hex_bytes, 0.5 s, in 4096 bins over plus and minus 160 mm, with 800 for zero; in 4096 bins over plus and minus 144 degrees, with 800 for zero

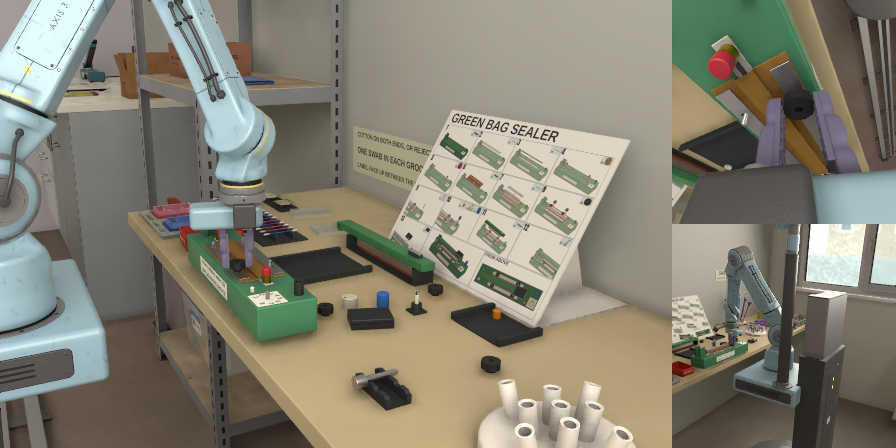R -138 335 967, 0 100 0, -98 0 -19, 23. Base. Camera 417, 0 28 96, 100 0 0

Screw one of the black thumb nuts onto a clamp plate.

8748518028017FEB6DFFF800800800
